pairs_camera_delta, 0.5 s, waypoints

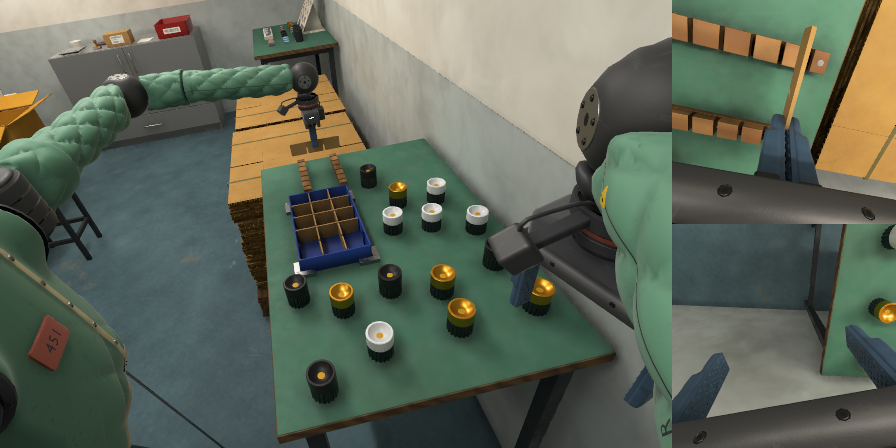R 218 102 351, 12 79 60, -44 -51 74, 110. L -71 -267 1262, 12 79 60, -18 -58 79, 2. Base. Camera 638, -12 -79 -61

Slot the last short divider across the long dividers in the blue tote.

R: position x=+0 y=+1 z=-1 | L: position x=+17 y=+72 z=-145 rotation rx=-0.4 ry=-1.9 rz=+2.4 grip=-2 | base forward=+0 left=+0 turn_left=+0.0
